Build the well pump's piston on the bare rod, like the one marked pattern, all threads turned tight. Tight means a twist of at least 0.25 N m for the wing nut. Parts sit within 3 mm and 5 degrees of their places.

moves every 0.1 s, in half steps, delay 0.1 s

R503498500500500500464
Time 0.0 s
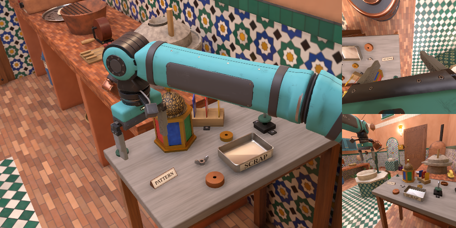C533 R468640435500600500425500434110

R507504504500498500500
R516516512500494500500
R534538525500488500500
R553562543500482500500
R569584558500476500500
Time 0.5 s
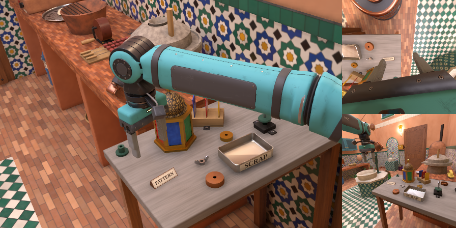C533 R472645438500600500429500430074

R580596567500474500500
R584602570501472501500
R585604573501470502500
R584604572503470500500
R585604573502470499500
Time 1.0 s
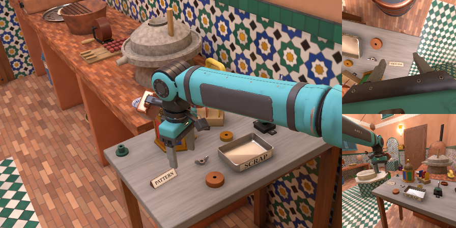C533 R491669454499600499446499416074

R582600570502472499500
R578596565502472499500
R563580552502478499500
R543560536502484499500
R523536521
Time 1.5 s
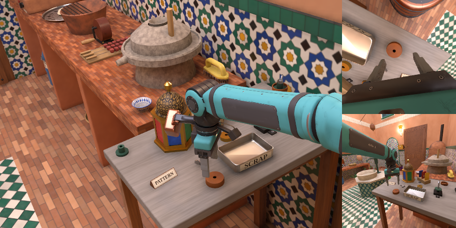C533 R508691469500600499466499406074

R511520507502496499500
R504510501
R501506497
R499504498
R500504500
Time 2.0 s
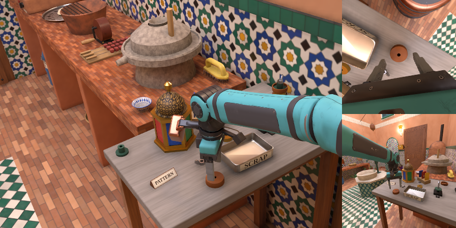C533 R510696471500600500468500405074

hold
hold
hold
hold
hold
R501498497
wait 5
R501496497
hold
hold
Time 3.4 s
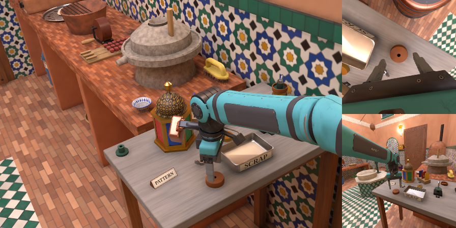C533 R510696471500600500468500405074

hold
R502518499
R500536500
R500548500
R500542500
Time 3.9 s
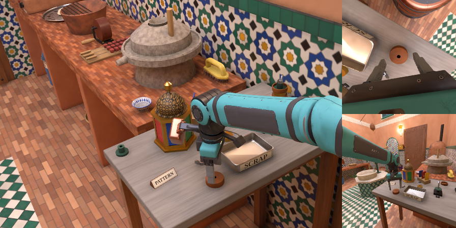C533 R510700471500600500468500405074

R502528499
R502514499500500500460
R501504497500500500460
R499500498500500500460
R499498498500500500460
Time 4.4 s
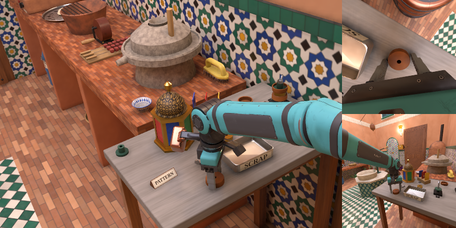C533 R510706471500600500468500405057

R502498499500500500490
R502498499500500500490
R502496499500500500490
R501484497500500500490
R502466499
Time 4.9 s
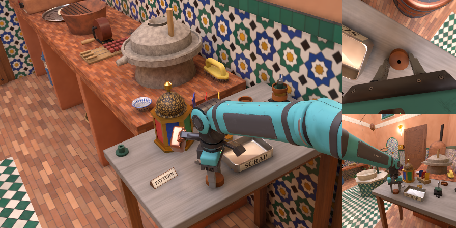C533 R510706471500600500468500405051

R505436503
R511408513
R528386535
R547380558500496500500
R568396583500486500500
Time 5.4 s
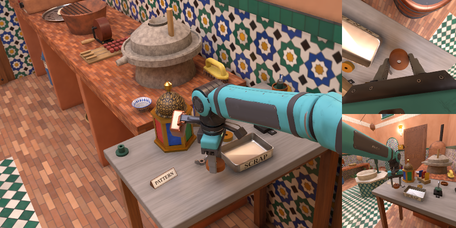C533 R512690474500600500468500405051

R581420600500474500500
R589452609500460500500
R590478611501450498500
R591494612502444498500
R590498612502442498500
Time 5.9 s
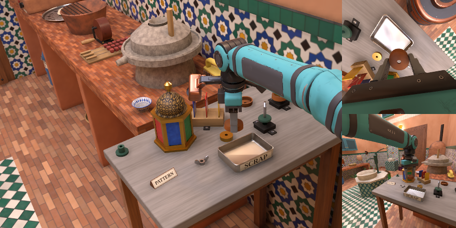C533 R530673497499600500492499400051

R591500613500442498500
R589500612500442498500
R585502605500448498500
R578502595502458499500
R558504570503474499500
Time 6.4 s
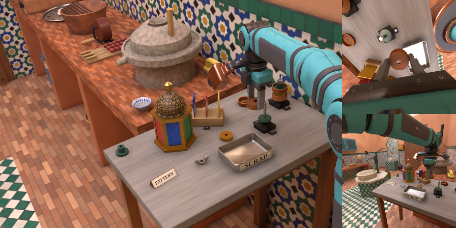C533 R551673524499600499537499407051

R538506547501486498500
R518508521
R508506507500498500500
R501506498
R499506497
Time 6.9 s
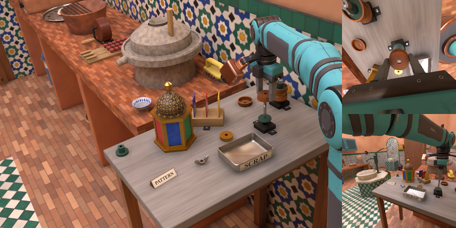C533 R560675534500600500549500413051

R499506497
hold
hold
hold
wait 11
R499508497505500503500
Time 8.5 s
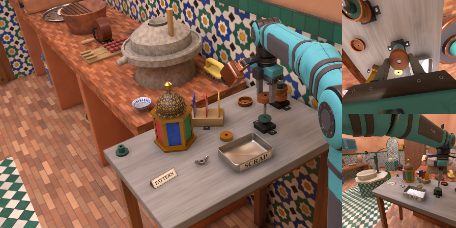C533 R560676534500600500549500413051

R501518498510500506500
R501520498513500505500
R501516498513500505500
R499512497509500505500
R499506497507500504500
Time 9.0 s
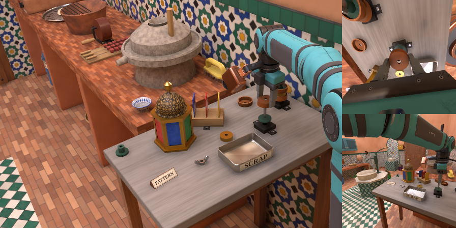C533 R560681535496600507549508413051

R498504499
R497502501
R496502503502500501500
R498500503503500502500
R500500500510500506500
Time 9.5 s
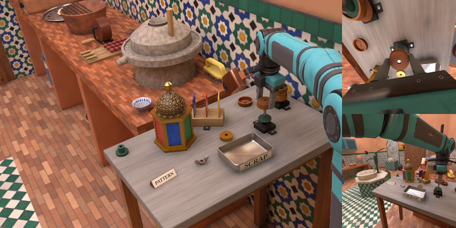C533 R559682535495599510549511413051

R502502497517500510500
R500502496514500508500
R500500496507500504500
hold
hold
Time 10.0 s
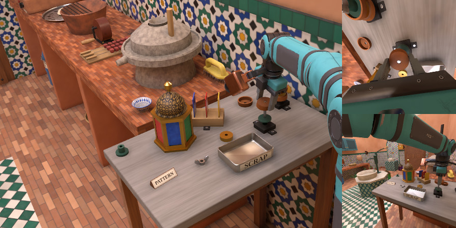C533 R559683535490598518548521415051

R501500494491500495500
R502504492484500491500
R502512492486500492500
R502518492
R501520494
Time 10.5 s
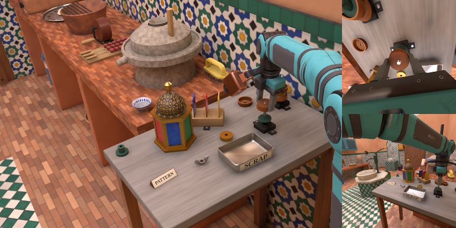C533 R559685535493599511548513413052

R501526494497500498490
R501532494488500493490
R500536496481500489490
R500538496481500489490
R500534496488500493500
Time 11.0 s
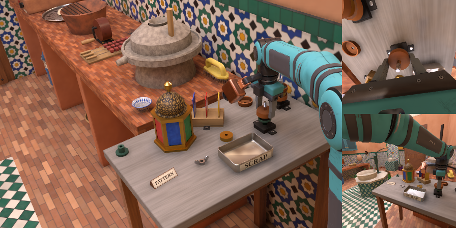C533 R559692535498600504549504413056

R502526497
R501518498
R499512497
R499508497
hold
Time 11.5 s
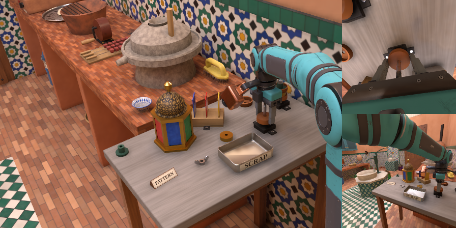C533 R560698535500600500549500413057

hold
R501498498500500500513
hold
R499498497
hold
R499494497
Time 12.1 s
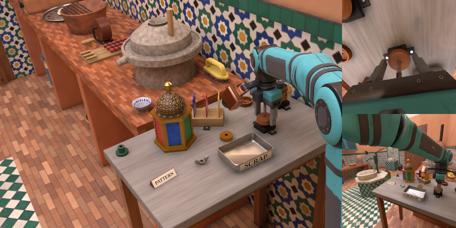C533 R560698535500600500549500413070

R497478496
R491462495500498500500
R467458489500486500500
R442468481500470500500
R408486471500444500500
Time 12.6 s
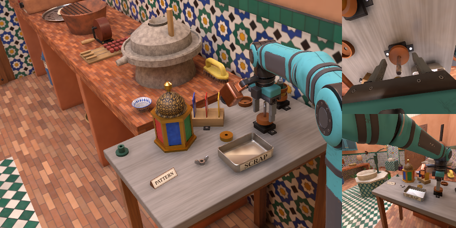C533 R557693534500600500551500414070

R384502464500424500492
R375518463500412500500
R383526465500412500500
R413524473501430502500
R443516482499454503500
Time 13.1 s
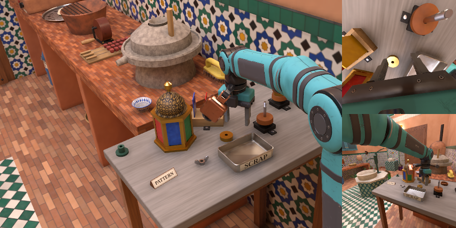C533 R532695527501600500591499458062

R474506490499478503500
hold
R497498497
hold
hold
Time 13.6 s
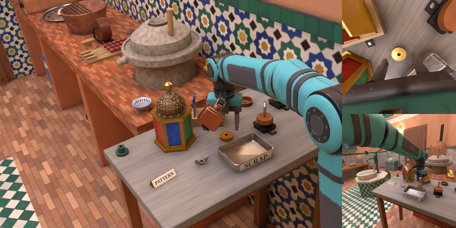C533 R524697525500600500598500478062

hold
hold
R502516498
R502534498
R500546498
R500540498
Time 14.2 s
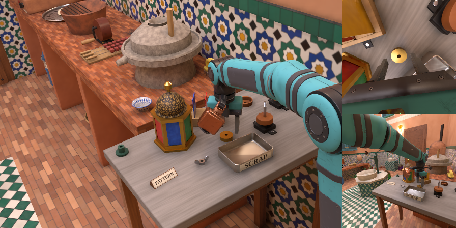C533 R524701525500600500598500478062

R500526498
R500510498502500500460
R502502498500500500460
R502498498500500500460
R500498498500500500490
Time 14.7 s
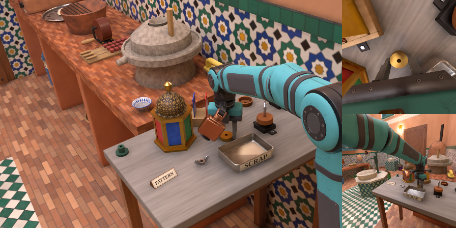C533 R524706525500600500598500478045

R500498498500500500490
R500498498500500500490
R500496498
R502486498
R504472499
R519444502
R537418508
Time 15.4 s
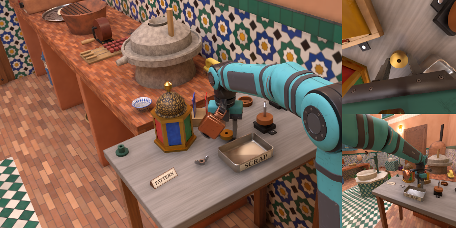C533 R525704525500600500598500478045

R563398516
R585392522
R598396525
R600408526
R596434525
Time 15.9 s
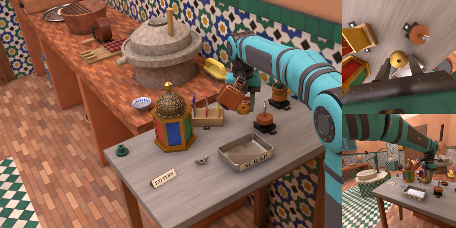C533 R542681530499600499598501478045

R587464521
R567492515
R543510511
R521512503
hold
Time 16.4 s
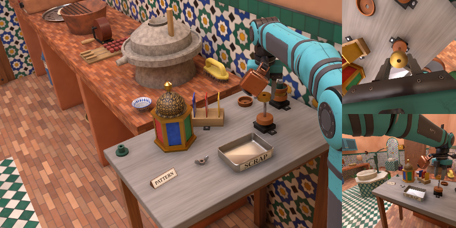C533 R559676534499600500598500478045

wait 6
R500496498
hold
hold
R502502498502500510500
R503508497504500518500
R503508497506500517500
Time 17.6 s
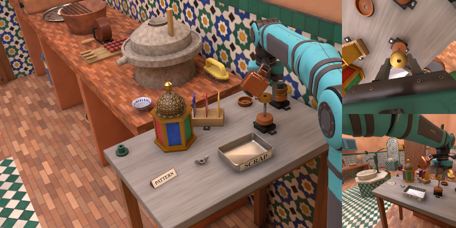C533 R559677534498600500598502478045

R501504496504500509500
R498500499
R496500499500500502500
R496500499
R495500497500500500500
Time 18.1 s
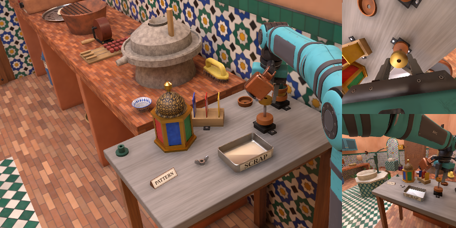C533 R559679535490599502597510478045

R497500497499500494500
R501500496498500490500
R502500498498500492500
R502498498
hold
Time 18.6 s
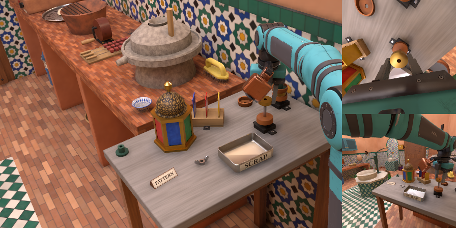C533 R559680535494600501597506478045

hold
R502502498
R503510497500500498500
R503522495
R501530496
R502538498499500496500
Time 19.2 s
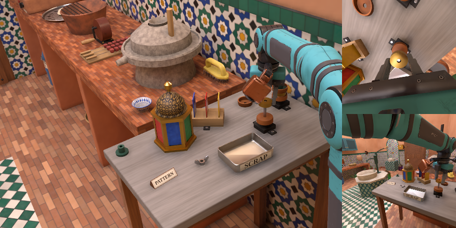C533 R559682534495600501597505478045

R500540498498500492500
R500540498498500492500
R498534498499500494500
R500522498
R499514496
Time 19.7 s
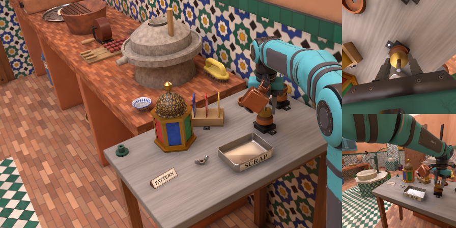C533 R559692535499600500598501478045

R499506496
hold
hold
R500500498500500500513
hold
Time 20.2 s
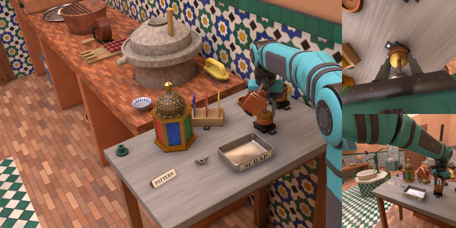C533 R559694535500600500598500478045

hold
hold
R498484502500496500500
R496462509500492500500
R491452533500488500500
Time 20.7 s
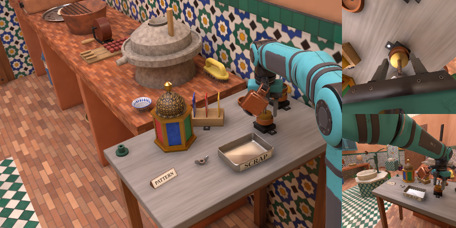C533 R559693535500600500598500479058

R483458565500484500500
R476474602500486500500
R467488630
R465508638500498500516
R464532635
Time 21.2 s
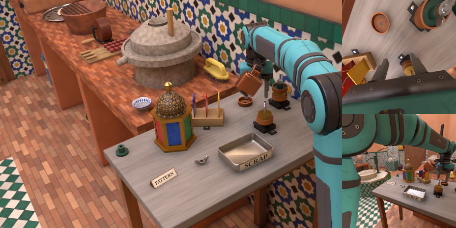C533 R554686556500600499599500488058

R471550610
R480554579
R489542544
R494520517
R498504502
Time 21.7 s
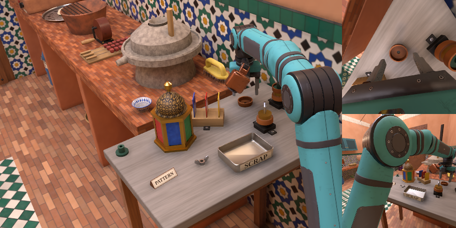C533 R549697577500600499599500488074

hold
hold
hold
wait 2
R500516498
R502534498
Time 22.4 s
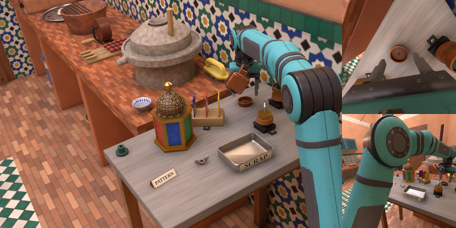C533 R549697578500600500599500488074

R502544498
R500538498
R500524496
R500510496502500500460
R500500498502500500460
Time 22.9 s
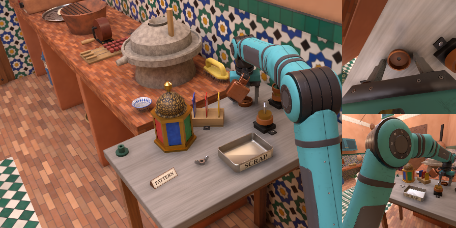C533 R549706578500600499599500488074

R500498498500500500460
R500498498500500500490
R500498498500500500490
R500498498500500500490
R500496498500500500490
R500490496500500500490
